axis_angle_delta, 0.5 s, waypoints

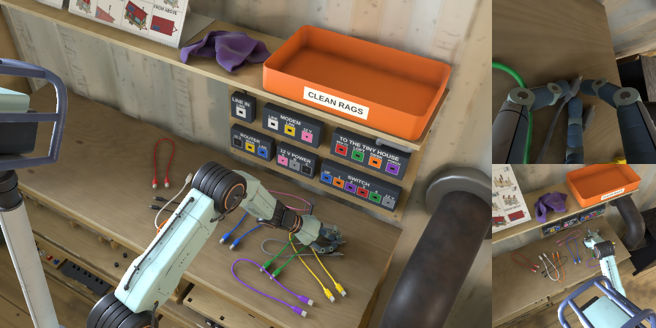R 623 -258 18, 45 -69 -56, -62 -70 35, 15, tips 0 -15 147, 14 8 147, -12 9 146. Base. Camera -347 -514 1298, 61 37 -70, 51 -86 0

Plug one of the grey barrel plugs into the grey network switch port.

position: 0.4 -0.2 -0.1; rotation: -0.73 -0.68 0.03 0.6; gripper: 0.0; thumb: 0.0 0.9 -0.3; index: -0.8 -0.5 -0.3; middle: 0.8 -0.7 -0.4
base: 0.0 0.0 0.0
